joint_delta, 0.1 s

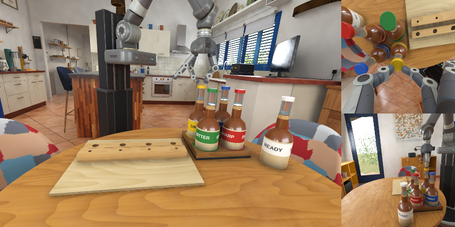R joints -11 31 -15 109 3 46 120, 582 -8 313, 3 3 -100, -82 -57 -4, 18, tips 0 -22 176, 30 121 160, 0 19 178, -30 123 159. Torso joints 887. Camera 936 -707 348, -58 77 -26, 79 61 5

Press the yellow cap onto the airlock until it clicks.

R500501500499500500500491t500505500i500504496m500495500r500502499
